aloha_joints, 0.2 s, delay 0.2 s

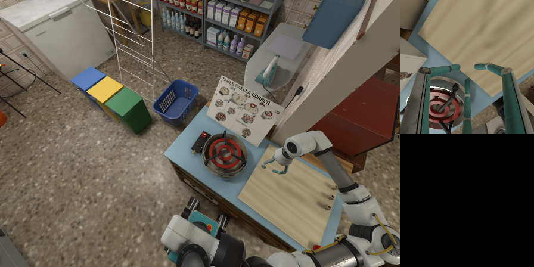R joints 98 51 -87 101 -86 94 45, 513 -188 934, -1 2 -100, -100 -9 1, 41, tips 0 -27 200, 24 14 200, -23 14 199. Torso joints 292. Base. Camera 108 23 1799, 42 23 -88, 47 -88 -1
[1.707, 0.894, -1.521, 1.766, -1.509, 1.647, 0.788, 0.24, 0.000, -0.027, 0.200, 0.024, 0.014, 0.200, -0.023, 0.014, 0.199, 0.292, 0.000, 0.000, 0.000]

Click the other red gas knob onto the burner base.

[1.687, 1.247, -1.512, 1.917, -1.514, 1.649, 0.304, 0.24, 0.000, -0.027, 0.200, 0.023, 0.014, 0.200, -0.023, 0.013, 0.199, 0.293, 0.000, 0.000, 0.000]
